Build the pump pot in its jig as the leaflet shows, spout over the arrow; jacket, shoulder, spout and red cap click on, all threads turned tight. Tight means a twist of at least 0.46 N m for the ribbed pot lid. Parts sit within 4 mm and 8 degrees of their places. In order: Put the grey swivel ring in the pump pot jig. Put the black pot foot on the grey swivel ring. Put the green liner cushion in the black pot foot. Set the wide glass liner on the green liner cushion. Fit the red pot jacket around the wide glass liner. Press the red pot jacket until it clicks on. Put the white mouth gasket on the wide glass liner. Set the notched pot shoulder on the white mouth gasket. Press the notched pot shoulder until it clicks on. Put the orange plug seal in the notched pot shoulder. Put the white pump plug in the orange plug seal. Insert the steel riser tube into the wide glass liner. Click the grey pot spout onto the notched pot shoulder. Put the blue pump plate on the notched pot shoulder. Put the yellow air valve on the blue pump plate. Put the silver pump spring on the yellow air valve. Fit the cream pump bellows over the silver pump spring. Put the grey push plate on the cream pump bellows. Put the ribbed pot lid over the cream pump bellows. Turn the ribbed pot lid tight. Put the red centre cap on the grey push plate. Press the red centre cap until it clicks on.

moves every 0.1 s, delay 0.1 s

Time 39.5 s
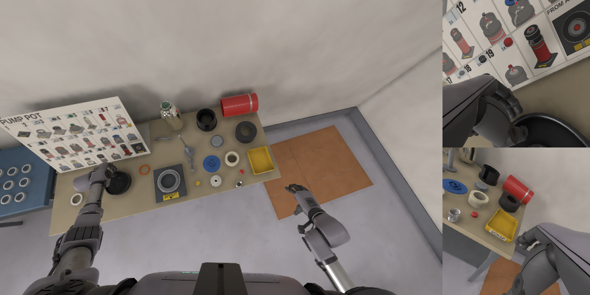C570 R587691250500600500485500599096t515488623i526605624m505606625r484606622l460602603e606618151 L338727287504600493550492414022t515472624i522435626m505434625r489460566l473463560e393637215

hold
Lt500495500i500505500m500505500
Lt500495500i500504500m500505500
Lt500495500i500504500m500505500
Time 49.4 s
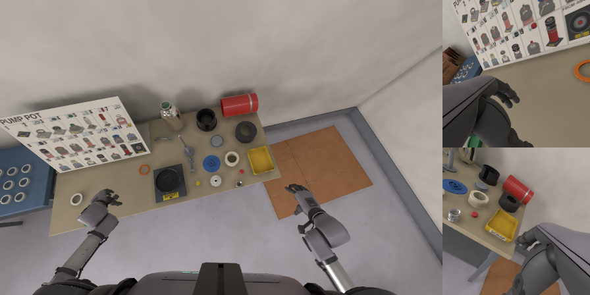C570 R587691250500600500485500599096t515488623i526605624m505606625r484606622l460602603e606618151 L356713248505600495583493444070t515496624i524411626m505411625r489460566l473462559e384619168

L458500470501481502500
L456500469501481502500
L457500470501481502500
L457499471501481502500
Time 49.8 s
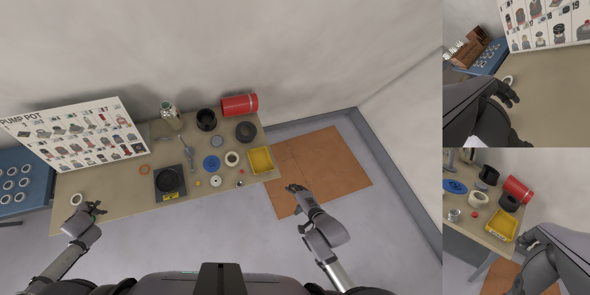C570 R587691250500600500485500599096t515488623i526605624m505606625r484606622l460602603e606618151 L338713234503600498595497468070t515496624i524411626m505411625r489460566l473462559e377609169

L458500471501482502500
L462504473501484502500
L467508476501486502500
L480515486500491501500
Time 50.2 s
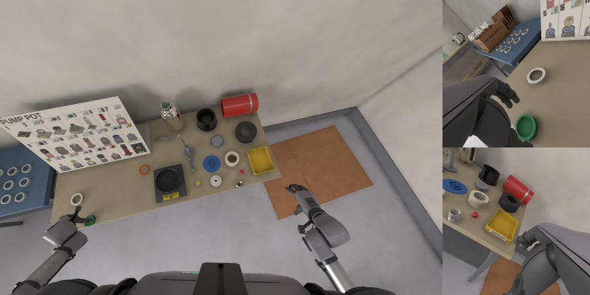C570 R587691250500600500485500599096t515488623i526605624m505606625r484606622l460602603e606618151 L321714222501600500600499493070t515496624i524411626m505411625r489460566l473462559e375607171

L493520495
L501515500
L501506500500500501500
hold
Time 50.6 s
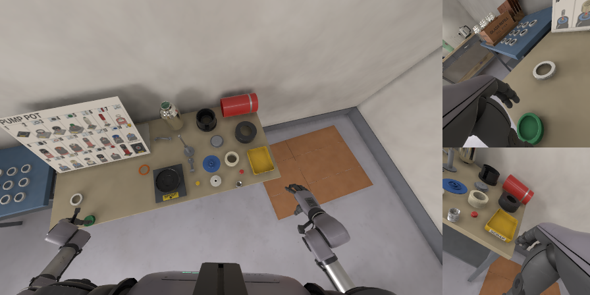C570 R587691250500600500485500599096t515488623i526605624m505606625r484606622l460602603e606618150 L318720220501600500600499499070t515496624i524411626m505411625r489460566l473462559e380616172

hold
hold
hold
L501507500
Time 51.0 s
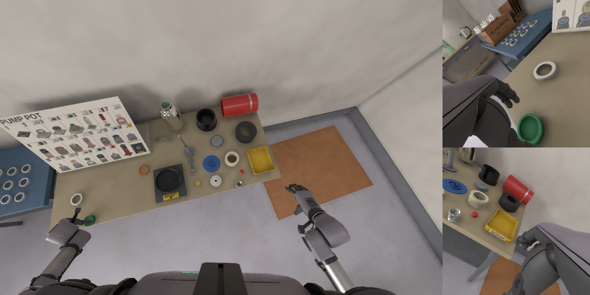C570 R587691250500600500485500599096t515488623i526605624m505606625r484606622l460602603e606618151 L317720220500600500600500499070t515496624i524411626m505411625r489460566l473462559e380616172

L501515500
L502518500
L501517500
L499516500
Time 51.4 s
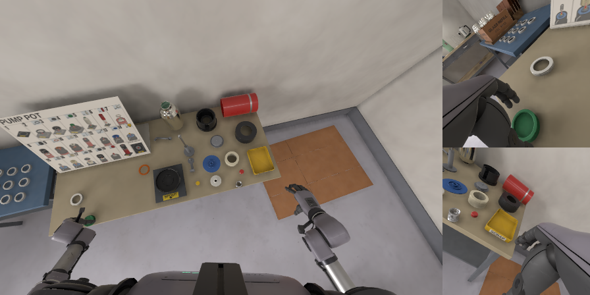C570 R587691250500600500485500599096t515488623i526605624m505606625r484606622l460602603e606618151 L318726220500600500600500499070t515496624i524411626m505411625r489460566l473462559e384622174

L500514500
L500508500
hold
hold
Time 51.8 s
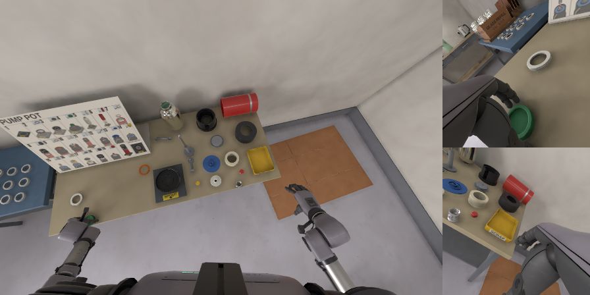C570 R587691250500600500485500599096t515488623i526605624m505606625r484606622l460602603e606618150 L318730220500600500600500499070t515496624i524411626m505411625r489460566l473462559e388628178

L500500500t500498500i500501500m500502500
Lt500495500i500504500m500505500
hold
Lt500495500i500504500m500505500
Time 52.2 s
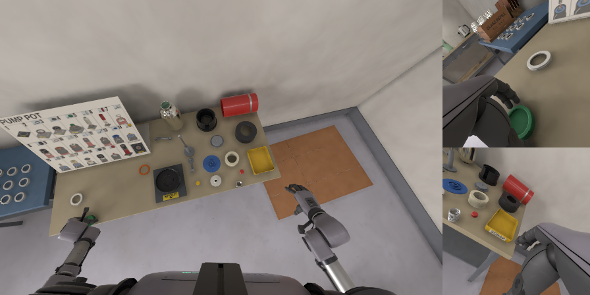C570 R587691250500600500485500599096t515488623i526605624m505606625r484606622l460602603e606618151 L318730220500600500600500499065t515493624i524413626m505414625r489460566l473462559e388628178

Lt500496500i500504500m500505500
Lt500496500i500505500m500505500
Lt500496500i500505500m500505500
Lt500496500i500505500m500505500
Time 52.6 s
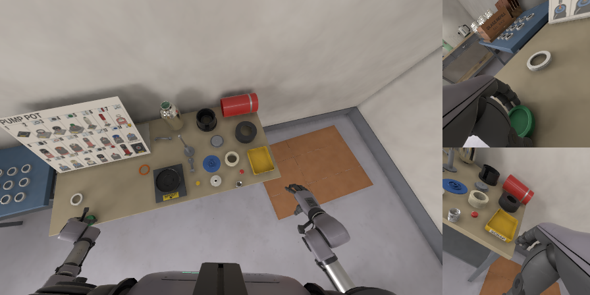C570 R587691250500600500485500599096t515488623i526605624m505606625r484606622l460602603e606618151 L318730220500600500600500499054t515488624i524418626m505420625r489460566l473462559e388628178

Lt500501500i500505500m500501500
Li500505500m500499500
Li500502500m500499500
Lt501493500m500503500
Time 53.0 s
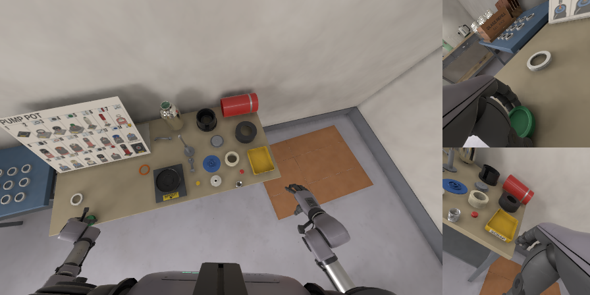C570 R587691250500600500485500599096t515488623i526605624m505606625r484606622l460602603e606618151 L318730220500600500600500499052t515489624i523423626m505420625r489460566l473462559e388628178

Lt501486499i500503499m500506499r500500497l500500498
Lt501483498i500506499m500508498
Lr500500497l500500497
Lt501485498i499509499m500509498r500500497
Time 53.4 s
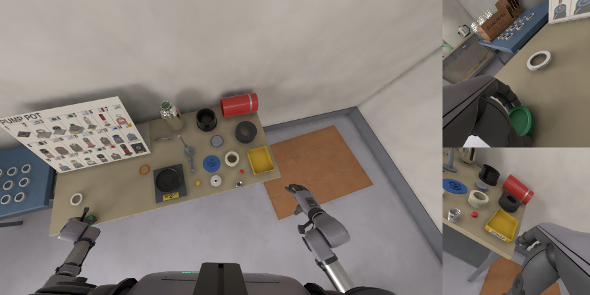C570 R587691250500600500485500599096t515488623i526605624m505606625r484606622l460602603e606618151 L318730220500600500600500499048t515485624i523423625m505422625r489460563l473462558e388628178

Ll500500498
Lr500500497l500500498
Lr500499497l500500498
hold
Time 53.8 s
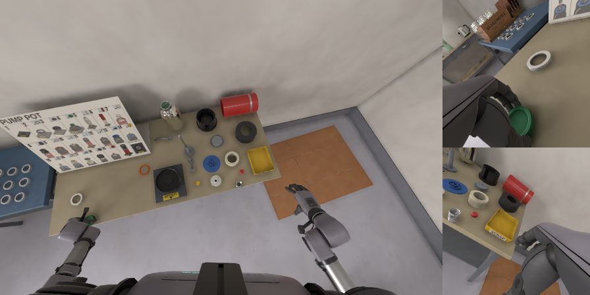C570 R587691250500600500485500599096t515488623i526605624m505606625r484606622l460602603e606618151 L318730220500600500600500499047t515485624i523424625m505423625r489460560l473462555e388628178

Lr500499497l500499498
L500498500
L500491500
L500482500r500499499l500499498
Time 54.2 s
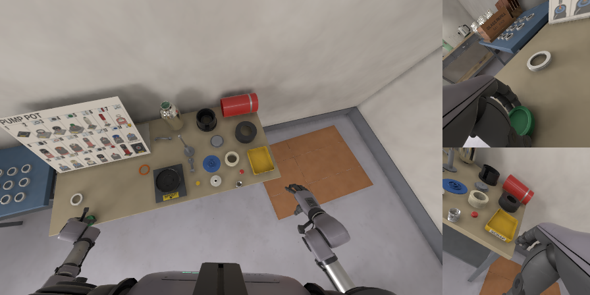C570 R587691250500600500485500599096t515488623i526605624m505606625r484606622l460602603e606618151 L318730220500600500600500499047t515485624i523424625m505423625r488458557l473461553e388628178

L504474503499502500500
L512472507500505500500
L527480514500511499500
L539491519500516499500
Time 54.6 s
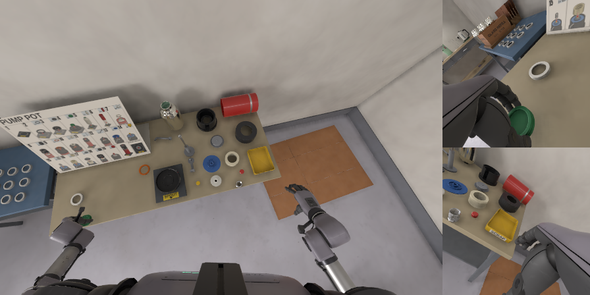C570 R587691250500600500485500599096t515488623i526605624m505606625r484606622l460602603e606618151 L321719222499600500600501494047t515485624i523424625m505423625r488457556l472461551e382617172

L544497523500518499500
L545498524500519500500
L543497522500519500500
L545497523500520499500
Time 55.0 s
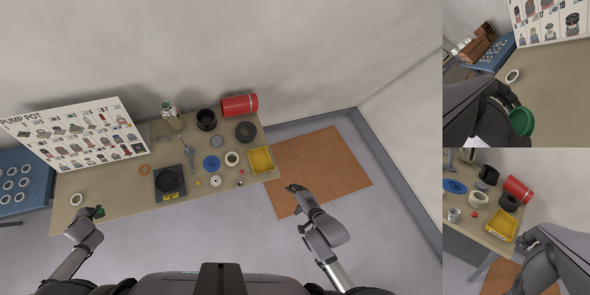C570 R587691250500600500485500599096t515488623i526605624m505606625r484606622l460602603e606618151 L339717232499600499595500468047t515485624i523424625m505423625r488457556l472461551e382614167

L545497523500519499500
L544497524501519499500
L544497524501519499500
L545497524500519499500
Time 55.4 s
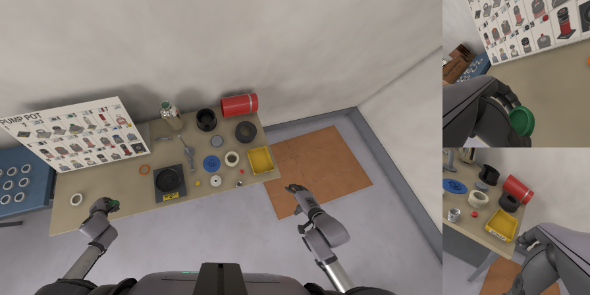C570 R587691250500600500485500599096t515488623i526605624m505606625r484606622l460602603e606618150 L359716242500600500582500442047t515485624i523424625m505423625r488457556l472461551e387618163

L544497523500519500500
L545496523500519500500
L544497522500519499500
L544497524500519499500
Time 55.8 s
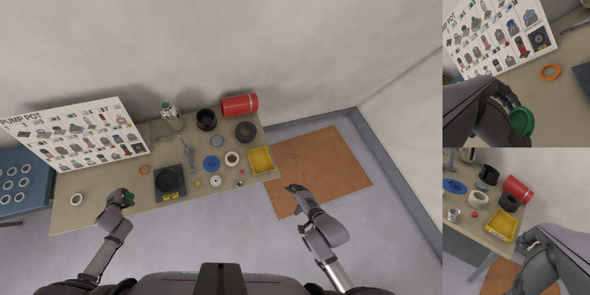C570 R587691250500600500485500599096t515488623i526605624m505606625r484606622l460602603e606618150 L377715252500600499563500422047t515485624i523424625m505423625r488457556l472461551e396626162

L544496524500519499500
L544496523500519499500
L543497522500519500500
L543497523500519500500
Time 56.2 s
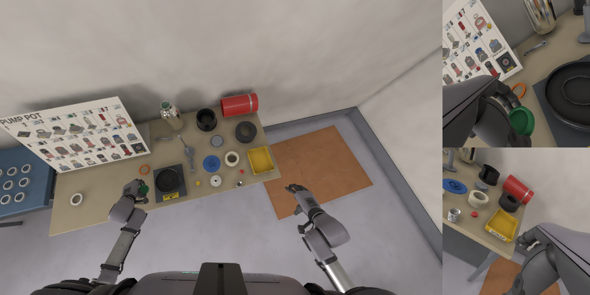C570 R587691250500600500485500599096t515488623i526605624m505606625r484606622l460602603e606618150 L396713263500600499538499408047t515485624i523424625m505423625r488457556l472461551e408636163

L545496524500520499500
L544497523500520499500
L540501521500518500500
L534506518500515500500
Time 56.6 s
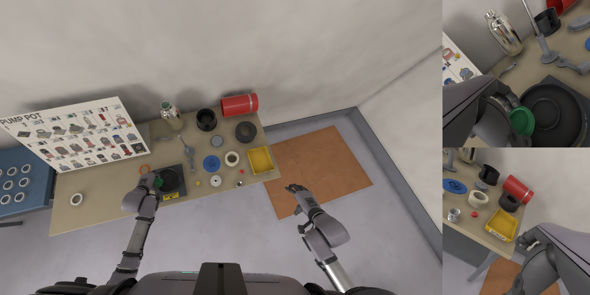C570 R587691250500600500485500599096t515488623i526605624m505606625r484606622l460602603e606618150 L415712273500600499511499401047t515485624i523424625m505423625r488457556l472461551e422645169

L520514510500509500500
L507520503
L500515499
hold
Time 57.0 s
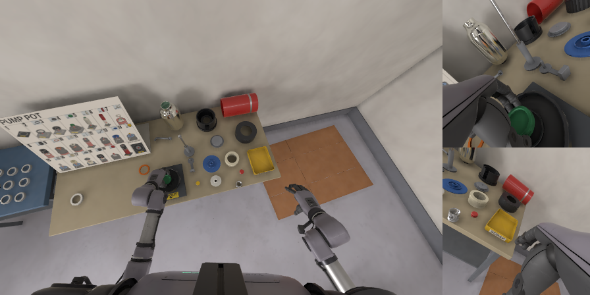C570 R587691250500600500485500599096t515488623i526605624m505606625r484606622l460602603e606618150 L422718277500600499500499400047t515485624i523424625m505423625r488457556l472461551e431650175

hold
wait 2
L500502499
L501504499501500499500
L501506498
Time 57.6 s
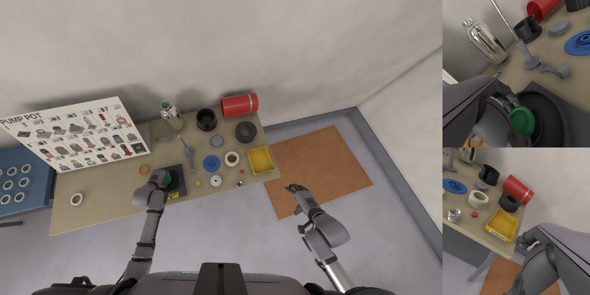C570 R587691250500600500485500599096t515488623i526605624m505606625r484606622l460602603e606618151 L422719276500600499500499400047t515485624i523424625m505423625r488457556l472461551e432650175

L501506498
L501506499
L501505500
L500505500
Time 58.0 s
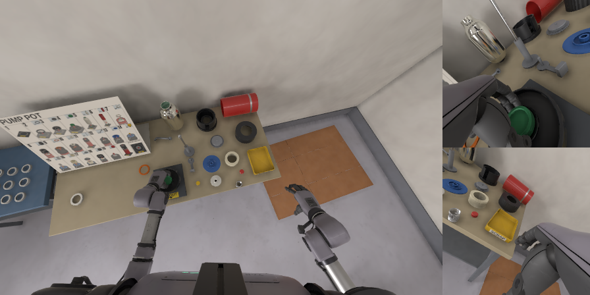C570 R587691250500600500485500599096t515488623i526605624m505606625r484606622l460602603e606618151 L423722276501600500500500400047t515485624i523424625m505423625r488457556l472461551e432650175

L500500499
Lt500485498i500505499m500506499l500499499
hold
hold
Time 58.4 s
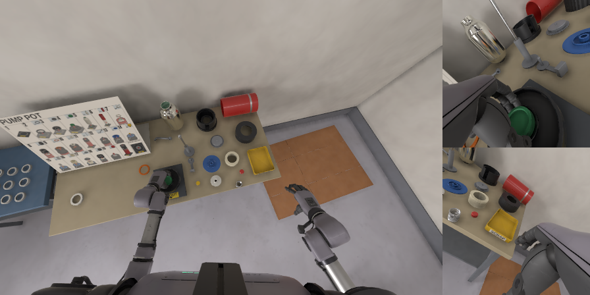C570 R587691250500600500485500599096t515488623i526605624m505606625r484606622l460602603e606618151 L423722276501600500500500400047t515486624i523425625m505423625r488457556l472460551e432650175

hold
hold
Lt501491499i500503500m500504499
Lt500499500i500501500m500501500
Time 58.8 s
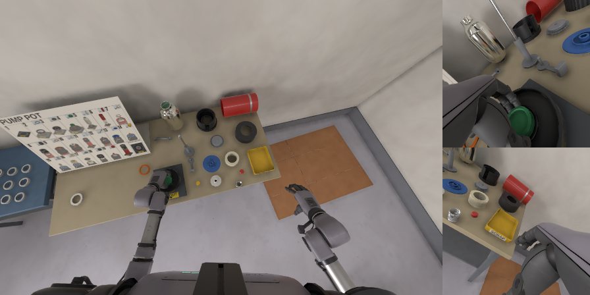C570 R587691250500600500485500599096t515488623i526605624m505606625r484606622l460602603e606618151 L423722276501600500500500400047t514486624i523424625m505423625r488457556l472460550e432650175

Lt500501500i500499500m500499500
hold
Lt500501500i500499500m500499500
Li500499500m500499500
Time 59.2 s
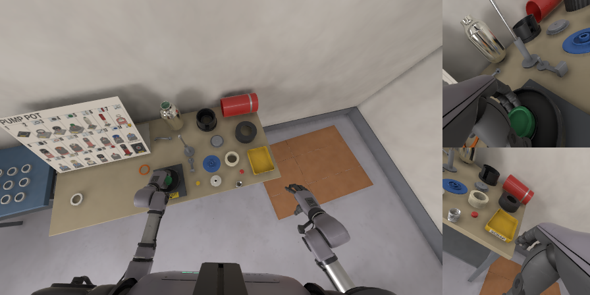C570 R587691250500600500485500599096t515488623i526605624m505606625r484606622l460602603e606618151 L423722276501600500500500400051t514488624i523423625m505422625r488457556l472460550e432650175

Lt500504500i500495500m500495500
Lt501507500i501491500m500490500r500502504l500502504
Lt501505500m500489500r500503506l501503505
Lt501502500m500494500r500502508l501502506
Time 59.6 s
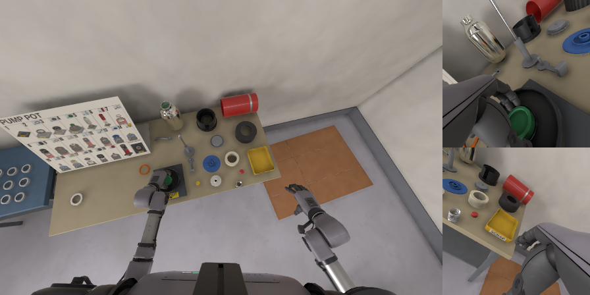C570 R587691250500600500485500599096t515488623i526605624m505606625r484606622l460602603e606618151 L423722276501600500500500400062t514493624i524416625m505415625r488459558l473461552e432650175

Lm500499500l500501505
Lm500502500r500500504l500500504
L500496500
L500488500
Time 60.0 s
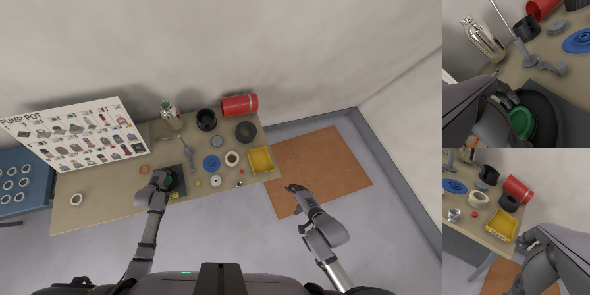C570 R587691250500600500485500599096t515488623i526605624m505606625r484606622l460602603e606618151 L423722276501600500500500400066t515493624i524414625m505412625r489460565l473463558e432650175

L500483500r500500501
L500480500
L500484501
L500492500
